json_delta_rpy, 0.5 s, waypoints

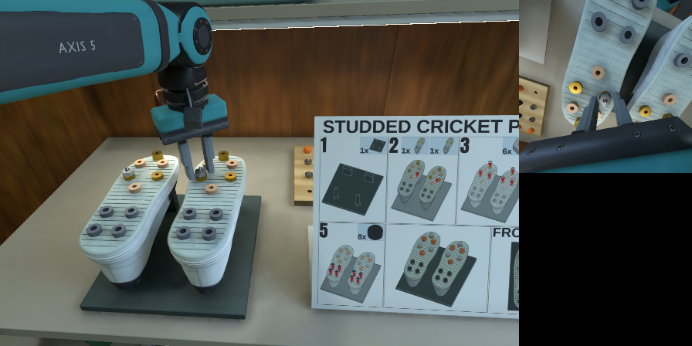R 430 -253 162, 0 0 -100, -29 96 0, 26. Base. Camera -83 -265 478, 82 -15 -55, -21 -98 -5

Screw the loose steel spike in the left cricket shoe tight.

{"arm": {"position": {"x": 0.0, "y": 0.0, "z": -0.1}, "rotation": {"roll": 0.1, "pitch": 0.0, "yaw": 64.9}}, "base": {"forward": 0.2, "left": 0.0, "turn_left": 0.0}}
